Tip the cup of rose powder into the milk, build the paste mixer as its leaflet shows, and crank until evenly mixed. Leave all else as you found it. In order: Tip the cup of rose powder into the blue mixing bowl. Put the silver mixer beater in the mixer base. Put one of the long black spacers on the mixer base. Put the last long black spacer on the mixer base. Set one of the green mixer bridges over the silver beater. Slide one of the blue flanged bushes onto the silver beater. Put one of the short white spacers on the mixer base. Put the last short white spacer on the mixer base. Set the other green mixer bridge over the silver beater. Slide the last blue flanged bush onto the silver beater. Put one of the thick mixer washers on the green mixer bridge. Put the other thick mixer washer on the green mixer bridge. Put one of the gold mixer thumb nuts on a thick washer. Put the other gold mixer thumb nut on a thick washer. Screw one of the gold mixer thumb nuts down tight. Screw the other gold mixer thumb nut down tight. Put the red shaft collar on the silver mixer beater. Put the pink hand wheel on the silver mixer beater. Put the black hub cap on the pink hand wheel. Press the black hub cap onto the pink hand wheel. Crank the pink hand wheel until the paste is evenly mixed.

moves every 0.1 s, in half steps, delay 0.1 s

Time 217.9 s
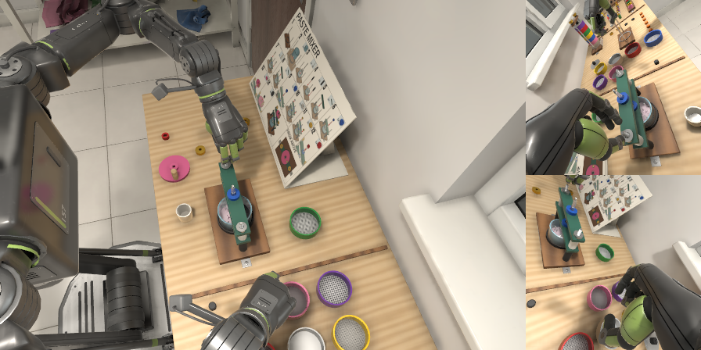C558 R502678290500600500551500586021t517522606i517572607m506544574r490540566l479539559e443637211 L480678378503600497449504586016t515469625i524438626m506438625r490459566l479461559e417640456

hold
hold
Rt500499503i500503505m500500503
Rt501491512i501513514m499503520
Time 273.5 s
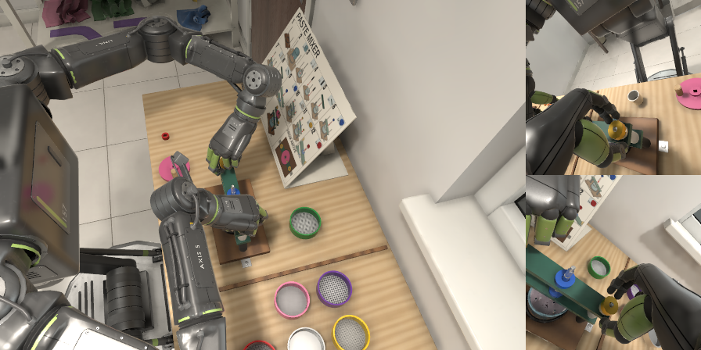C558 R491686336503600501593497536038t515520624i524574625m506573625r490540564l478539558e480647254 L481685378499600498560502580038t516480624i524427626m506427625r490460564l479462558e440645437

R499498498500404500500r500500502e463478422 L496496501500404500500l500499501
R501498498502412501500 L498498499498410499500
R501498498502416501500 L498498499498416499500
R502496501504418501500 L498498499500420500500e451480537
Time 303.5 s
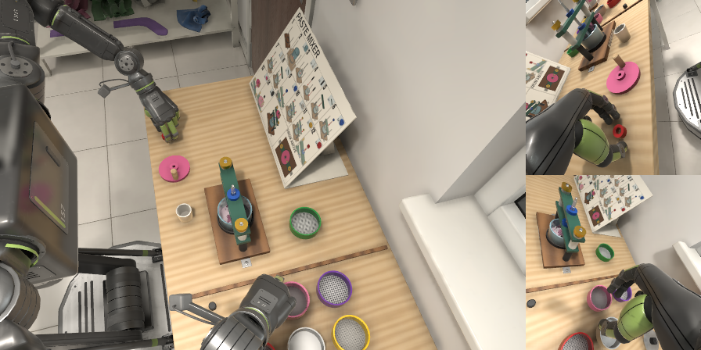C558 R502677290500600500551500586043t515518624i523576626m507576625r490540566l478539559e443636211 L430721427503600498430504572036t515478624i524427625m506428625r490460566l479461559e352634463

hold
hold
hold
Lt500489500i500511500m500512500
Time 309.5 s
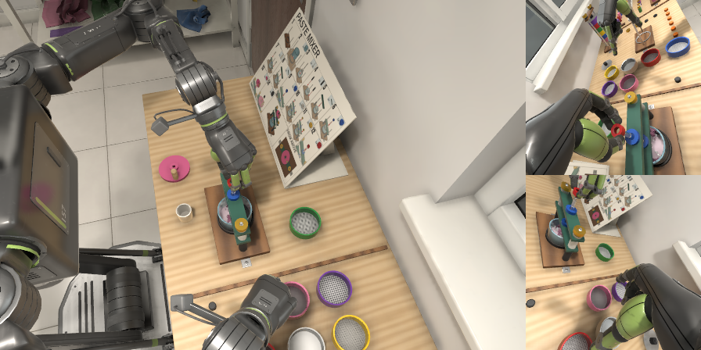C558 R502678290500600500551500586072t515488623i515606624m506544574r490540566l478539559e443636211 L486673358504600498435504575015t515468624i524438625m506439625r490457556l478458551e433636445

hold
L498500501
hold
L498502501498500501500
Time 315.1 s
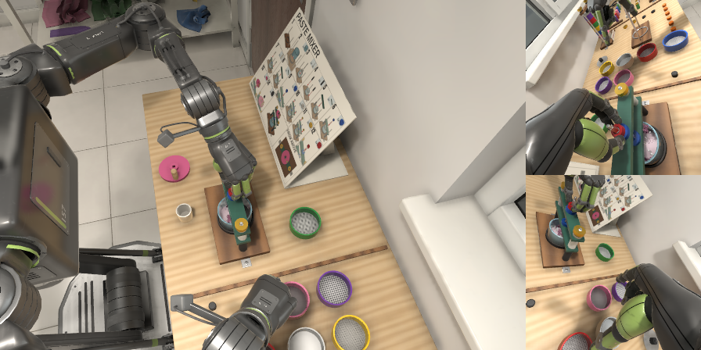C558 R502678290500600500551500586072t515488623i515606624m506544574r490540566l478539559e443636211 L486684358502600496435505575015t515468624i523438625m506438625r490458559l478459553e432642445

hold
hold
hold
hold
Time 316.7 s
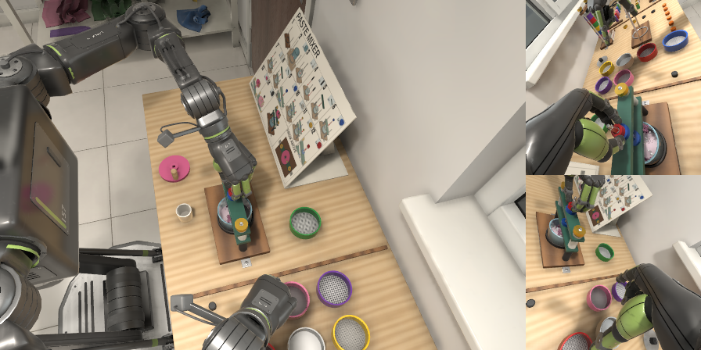C558 R502678290500600500551500586072t515488623i515606624m506544574r490540566l478539559e443636211 L486684358502600496435505575015t515468624i523438625m506438625r490458559l478459553e432642445

hold
hold
hold
hold
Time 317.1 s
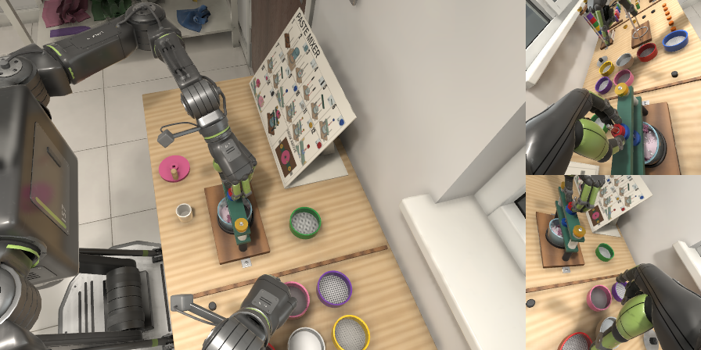C558 R502678290500600500551500586072t515488623i515606624m506544574r490540566l478539559e443636211 L486684358502600496435505575015t515468624i523438625m506438625r490458559l478459553e432642445

hold
hold
hold
hold
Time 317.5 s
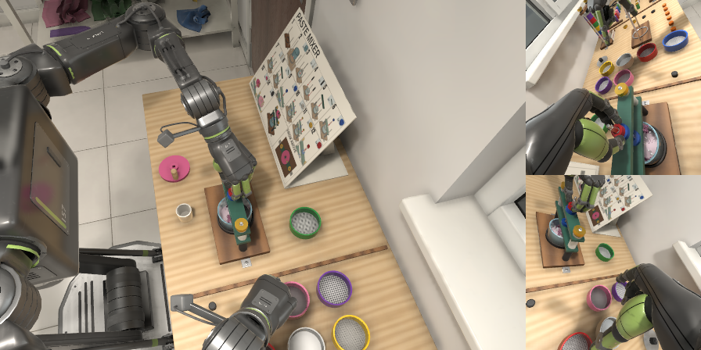C558 R502678290500600500551500586072t515488623i515606624m506544574r490540566l478539559e443636211 L486684358502600496435505575015t515468624i523438625m506438625r490458559l478459553e432642445

hold
hold
hold
hold
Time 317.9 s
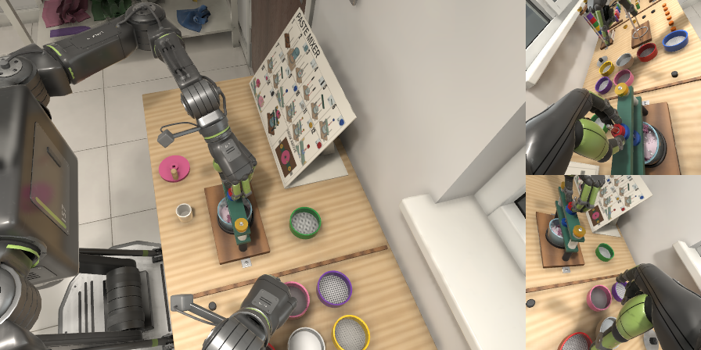C558 R502678290500600500551500586072t515488623i515606624m506544574r490540566l478539559e443636211 L486684358502600496435505575015t515468624i523438625m506438625r490458559l478459553e432642445

hold
hold
hold
hold
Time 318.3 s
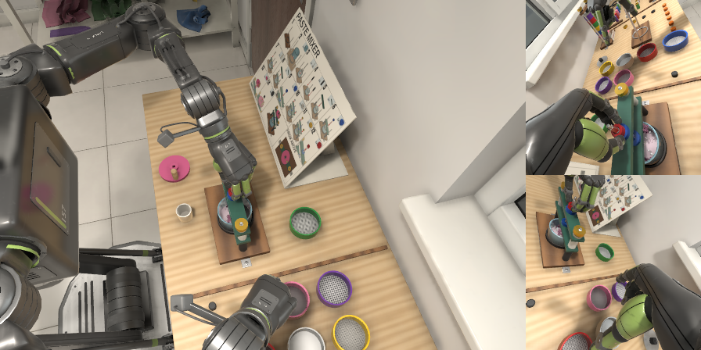C558 R502678290500600500551500586072t515488623i515606624m506544574r490540566l478539559e443636211 L486684358502600496435505575015t515468624i523438625m506438625r490458559l478459553e432642445

hold
hold
hold
hold
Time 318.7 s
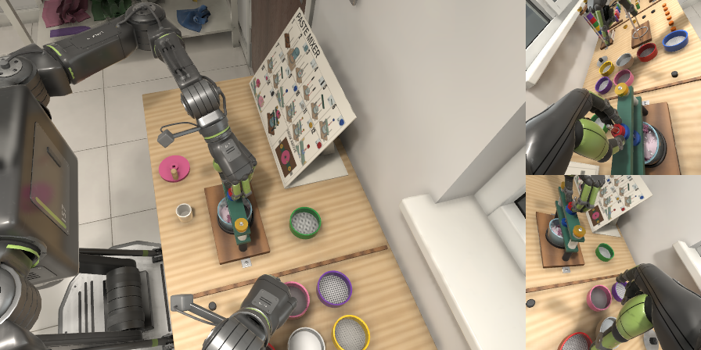C558 R502678290500600500551500586072t515488623i515606624m506544574r490540566l478539559e443636211 L486684358502600496435505575015t515468624i523438625m506438625r490458559l478459553e432642445

hold
hold
Lt499496500i500503499
hold
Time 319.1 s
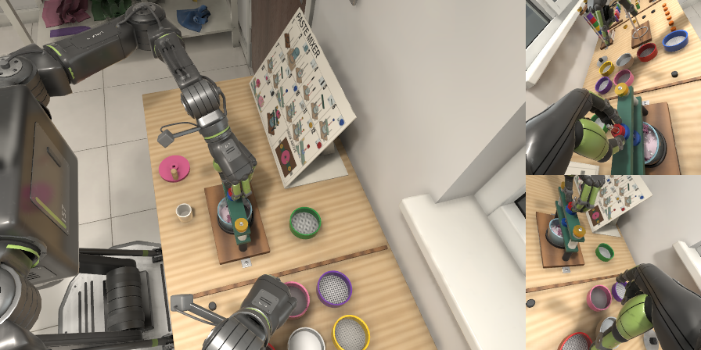C558 R502678290500600500551500586072t515488623i515606624m506544574r490540566l478539559e443636211 L486684358502600496435505575015t515469624i524438625m506438625r490458559l478459553e432642445

hold
hold
hold
hold
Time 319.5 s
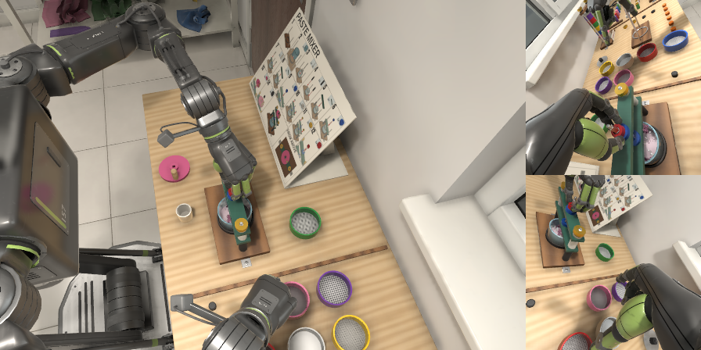C558 R502678290500600500551500586072t515488623i515606624m506544574r490540566l478539559e443636211 L486684358502600496435505575015t514469625i524438625m506438625r490458559l478459553e432642445

Lt501496499
hold
hold
hold
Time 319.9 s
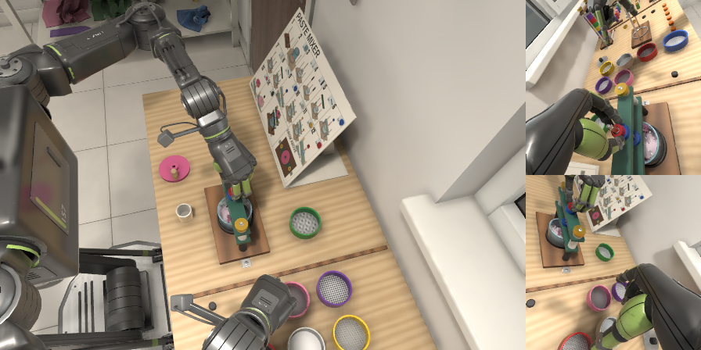C558 R502678290500600500551500586072t515488623i515606624m506544574r490540566l478539559e443636211 L486684358502600496434505575015t515469625i524438625m506438625r490458559l478459553e432642445

hold
hold
hold
hold
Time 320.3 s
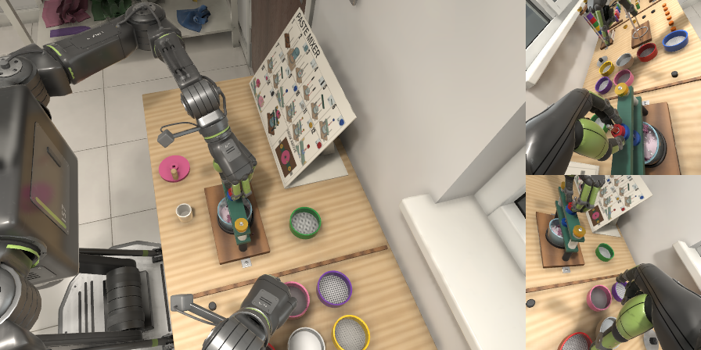C558 R502678290500600500551500586072t515488623i515606624m506544574r490540566l478539559e443636211 L486684358502600496434505575015t515469625i524438625m506438625r490458559l478459553e432642445

hold
hold
hold
hold
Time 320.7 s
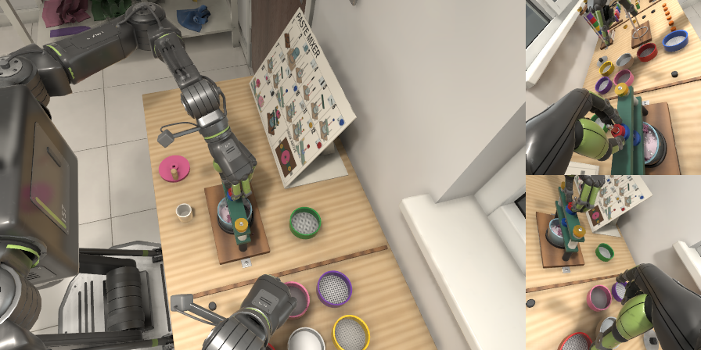C558 R502678290500600500551500586072t515488623i515606624m506544574r490540566l478539559e443636211 L486684358502600496434505575015t515469625i524438625m506438625r490458559l478459553e432642445

Lt502495499
hold
hold
hold
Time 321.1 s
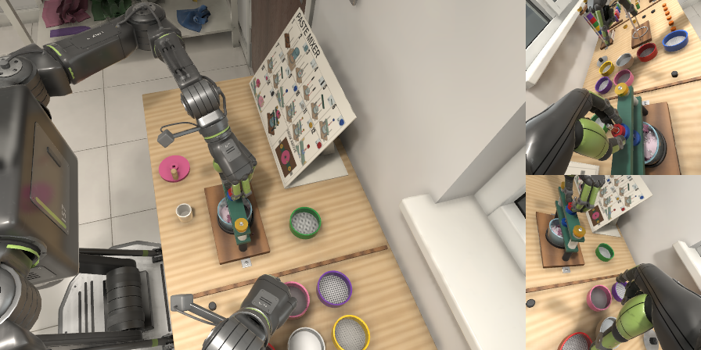C558 R502678290500600500551500586072t515488623i515606624m506544574r490540566l478539559e443636211 L486684358502600496435505575015t516468625i524438625m506438625r490458559l478459553e432642445

hold
hold
hold
hold
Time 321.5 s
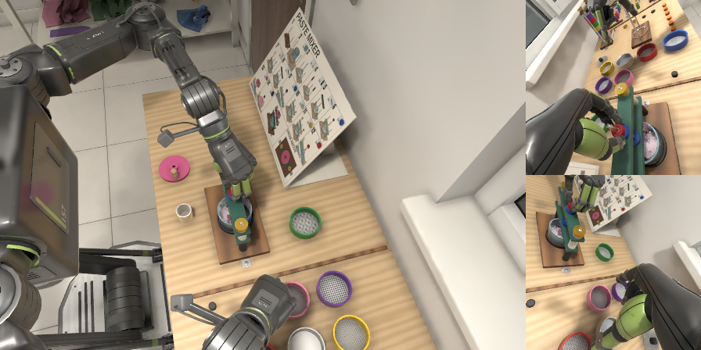C558 R502678290500600500551500586072t515488623i515606624m506544574r490540566l478539559e443636211 L486684358502600496434505575015t516468625i524438625m506438625r490458559l478459553e432642445

Lt500495498m500501500
hold
hold
hold
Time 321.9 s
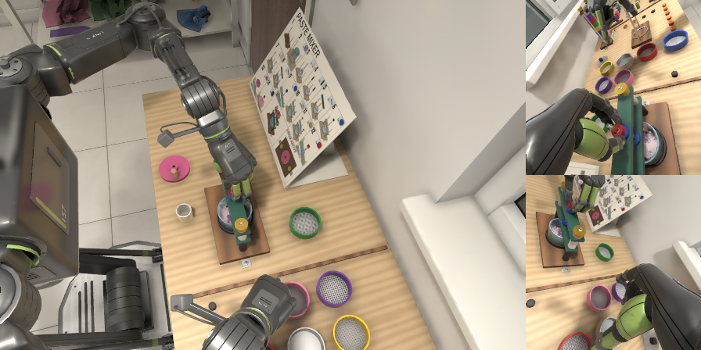C558 R502678290500600500551500586072t515488623i515606624m506544574r490540566l478539559e443636211 L486684358502600496434505575015t516468624i524438625m506438625r490458559l478459553e432642445

hold
hold
hold
hold
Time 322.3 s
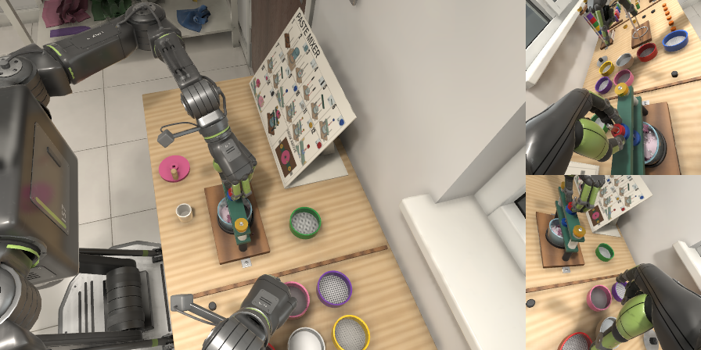C558 R502678290500600500551500586072t515488623i515606624m506544574r490540566l478539559e443636211 L486684358502600496435505575015t515468624i524438625m506438625r490458559l478459553e432642445

hold
hold
hold
hold
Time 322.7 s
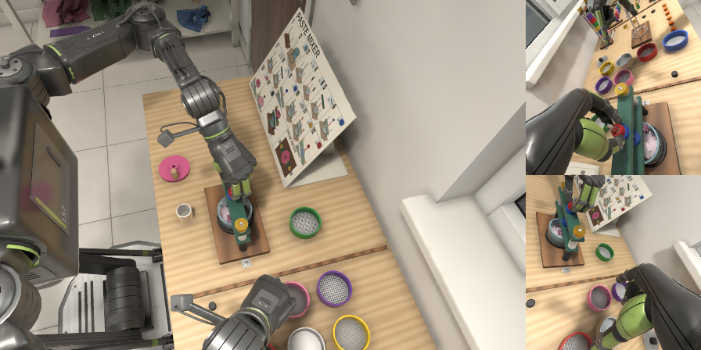C558 R502678290500600500551500586072t515488623i515606624m506544574r490540566l478539559e443636211 L486684358502600496434505575015t515468624i524438625m506438625r490458559l478459553e432642445

hold
hold
hold
hold
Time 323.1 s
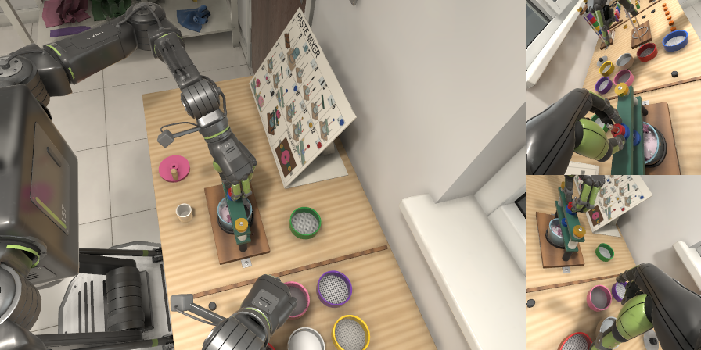C558 R502678290500600500551500586072t515488623i515606624m506544574r490540566l478539559e443636211 L486684358502600496435505575015t515468624i524438625m506438625r490458559l478459553e432642445

hold
hold
hold
hold
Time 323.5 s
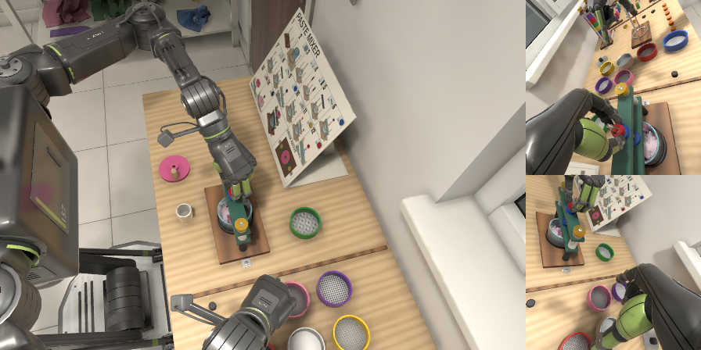C558 R502678290500600500551500586072t515488623i515606624m506544574r490540566l478539559e443636211 L486684358502600496435505575015t515468624i524438625m506438625r490458559l478459553e432642445

hold
hold
hold
hold
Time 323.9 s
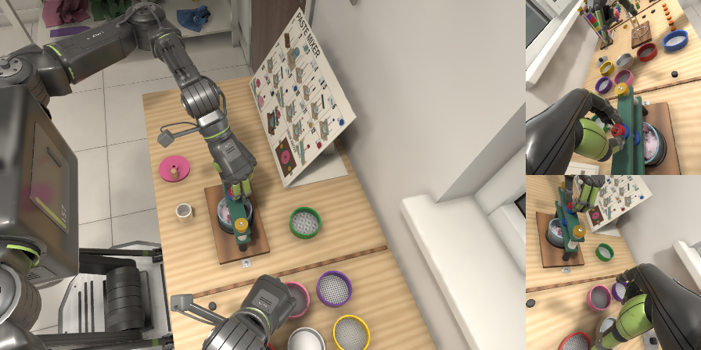C558 R502678290500600500551500586072t515488623i515606624m506544574r490540566l478539559e443636211 L486684358502600496434505575015t515468624i524438625m506438625r490458559l478459553e432642445

hold
hold
hold
hold
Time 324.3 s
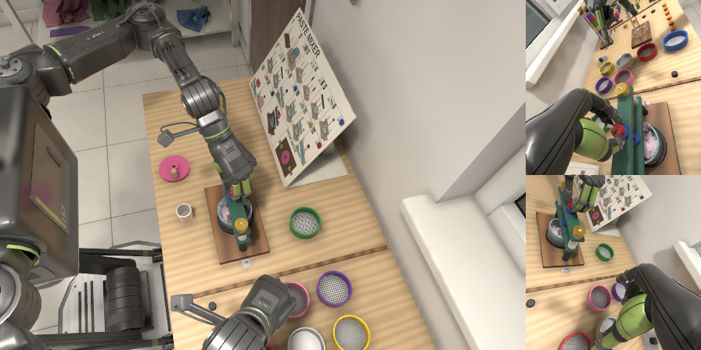C558 R502678290500600500551500586072t515488623i515606624m506544574r490540566l478539559e443636211 L486684358502600496435505575015t515468624i524438625m506438625r490458559l478459553e432642445

hold
hold
hold
hold
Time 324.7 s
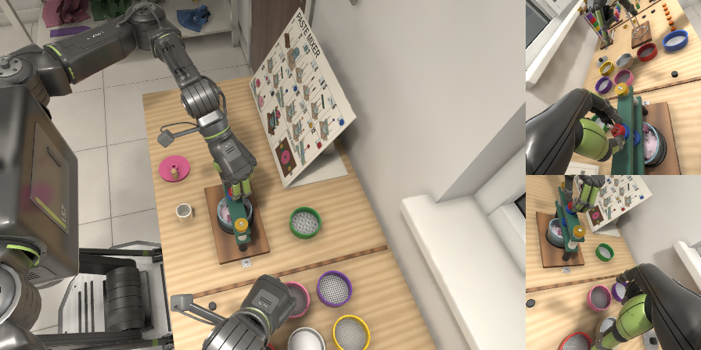C558 R502678290500600500551500586072t515488623i515606624m506544574r490540566l478539559e443636211 L486684358502600496435505575015t515468624i524438625m506438625r490458559l478459553e432642445

hold
hold
hold
hold
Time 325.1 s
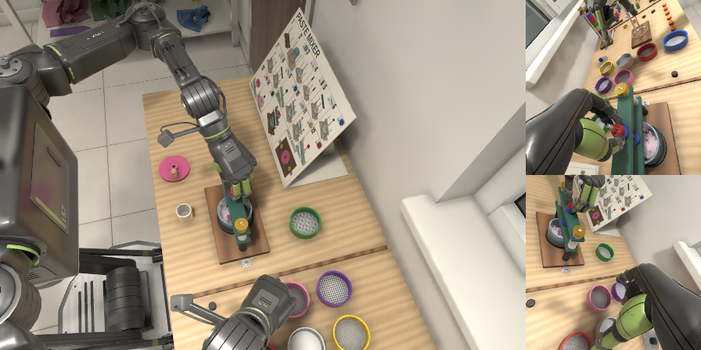C558 R502678290500600500551500586072t515488623i515606624m506544574r490540566l478539559e443636211 L486684358502600496435505575015t515468624i524438625m506438625r490458559l478459553e432642445

hold
hold
hold
hold
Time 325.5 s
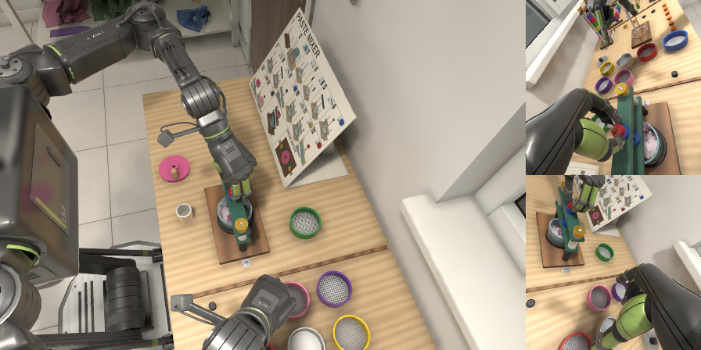C558 R502678290500600500551500586072t515488623i515606624m506544574r490540566l478539559e443636211 L486684358502600496435505575015t515468624i524438625m506438625r490458559l478459553e432642445

hold
hold
hold
hold
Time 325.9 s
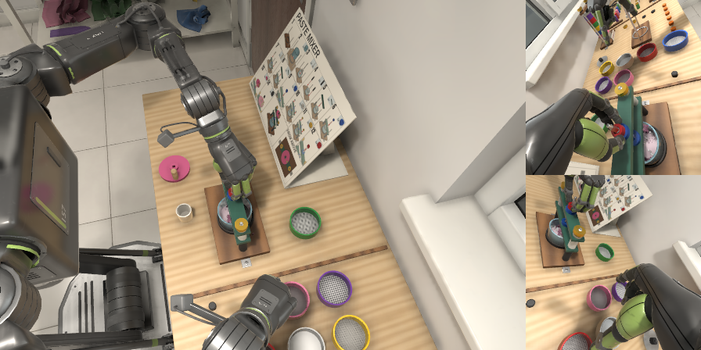C558 R502678290500600500551500586072t515488623i515606624m506544574r490540566l478539559e443636211 L486684358502600496435505575015t515468624i524438625m506438625r490458559l478459553e432642445

hold
hold
hold
hold
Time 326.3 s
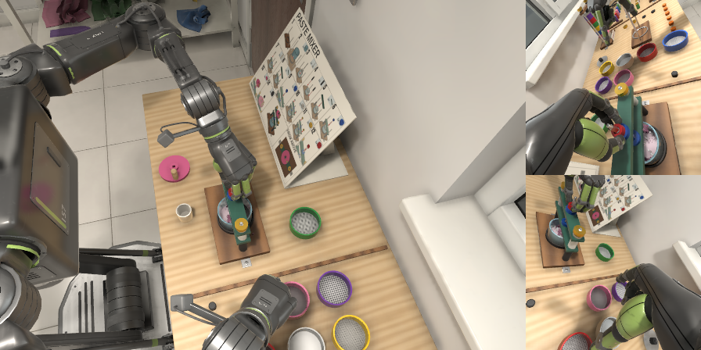C558 R502678290500600500551500586072t515488623i515606624m506544574r490540566l478539559e443636211 L486684358502600496435505575015t515468624i524438625m506438625r490458559l478459553e432642445

Lt500496499m500503499
hold
Lt500497499i500502499m500502499
Lt500499500i500501500m500501500
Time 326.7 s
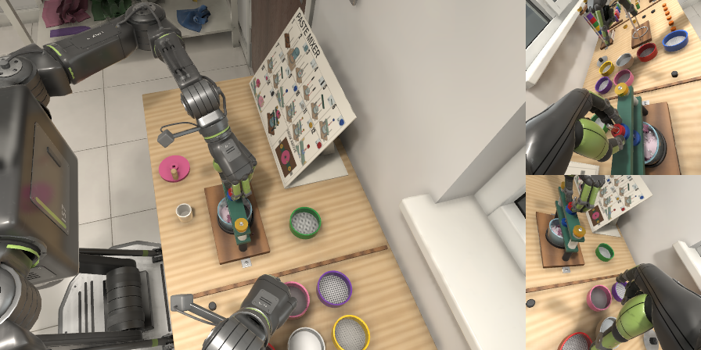C558 R502678290500600500551500586072t515488623i515606624m506544574r490540566l478539559e443636211 L486684358502600496435505575015t515468624i524438625m506439625r490458559l478459553e432642445

Lt500501500i500499500m500499500
Lt500503500i500497500m500496500
Lt500505500i500495500m500494500
Lt500507500i500493500m500492500r500500502l500500502
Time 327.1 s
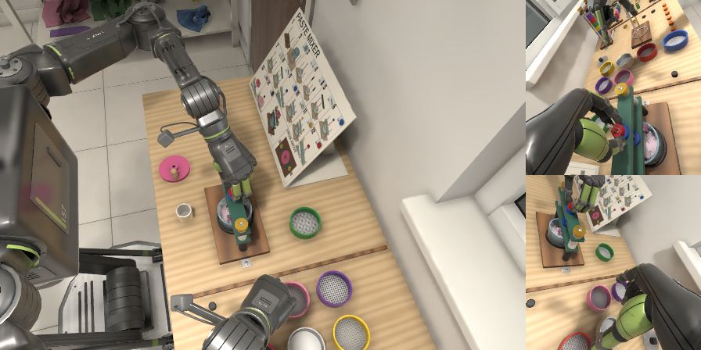C558 R502678290500600500551500586072t515488623i515606624m506544574r490540566l478539559e443636211 L486684358502600496435505575022t515472624i524435625m506435625r490458559l478459553e432642445

Ll500500503
Ll500500503
Lr500500502
Ll500500502
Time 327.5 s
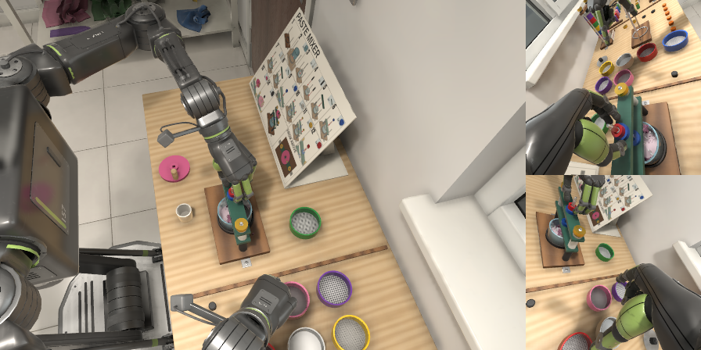C558 R502678290500600500551500586072t515488623i515606624m506544574r490540566l478539559e443636211 L486684358502600496435505575032t515477624i524430625m506429625r490458561l478460556e432642445

Lr500500502
Lr500500502
Lr500500502
Ll501501501
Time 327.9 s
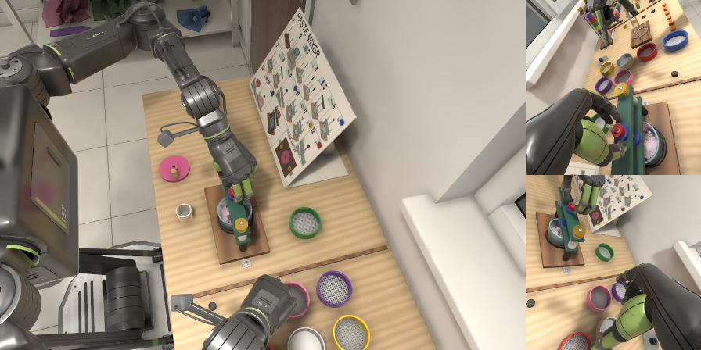C558 R502678290500600500551500586072t515488623i515606624m506544574r490540566l478539559e443636211 L486684358502600496434505575033t515477624i524429625m506429625r490458564l478460558e432642445

Lr500501501
R498490501e500490500 L498490501r500501501e500488500
R498476501e500476500 L498476501r500501501l500501501e500474500
R498460501e500460500 L498460501e500460500
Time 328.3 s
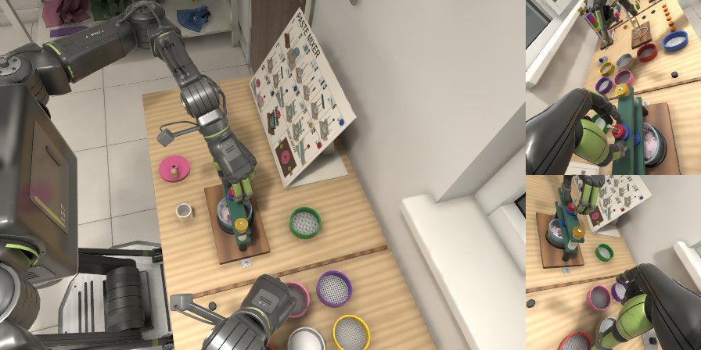C558 R502675290500600500551500586072t515488623i515606624m506544574r490540566l478539559e443634211 L486682358503600496435505575033t515477624i524429625m506429625r490459565l479461559e432639445

R498448501e502452501 L498450501e500454500
R498442501e502450501 L498444501e500450500
R498444501e502454501 L498444501e500450500
R498452501e502456501 L498450501e500454500
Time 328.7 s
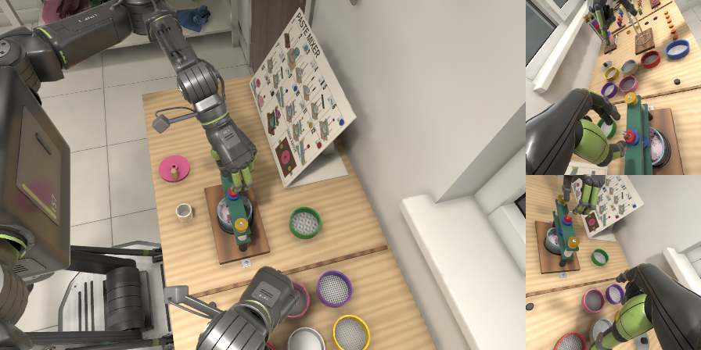C558 R502665290500600500551500586072t515488623i515606624m506544574r490540566l478539559e443626211 L486672358503600496434505575033t515477624i524429625m506429625r490460566l478461560e432631445

R498464501e500456500 L498464501e500460500
R498480501e500472500 L498482501e500476500
hold
R496498501
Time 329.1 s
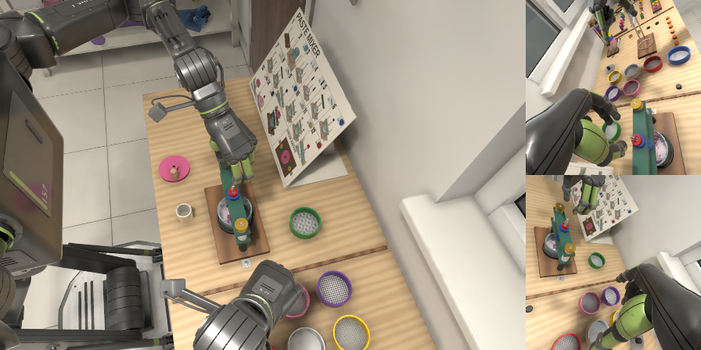C558 R502659290500600500551500586072t515488623i515606624m506544574r490540566l478539559e443617211 L486666358502600496435505575033t515477624i524429625m506429625r490460566l478461560e432623445

hold
hold
L498496501
hold
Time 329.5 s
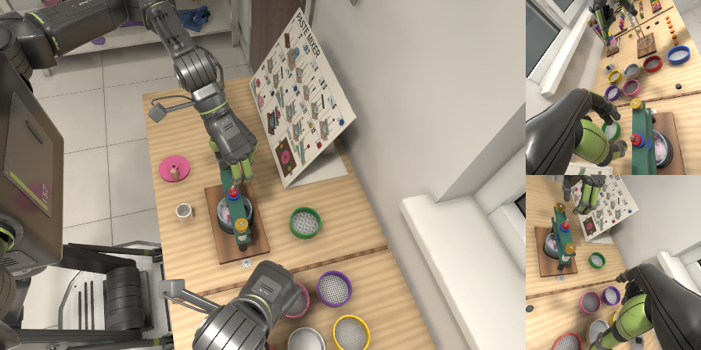C558 R502659290500600500551500586072t515488623i515606624m506544574r490540566l478539559e443617211 L486665358502600496435505575033t515477624i524429625m506429625r490460566l478461560e432623445

hold
hold
hold
hold
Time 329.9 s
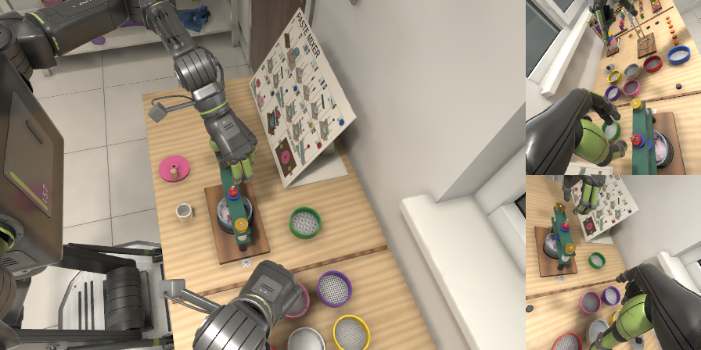C558 R502659290500600500551500586072t515488623i515606624m506544574r490540566l478539559e443617211 L486665358502600496434505575033t515477624i524429625m506429625r490460566l478461560e432623445

hold
hold
hold
hold
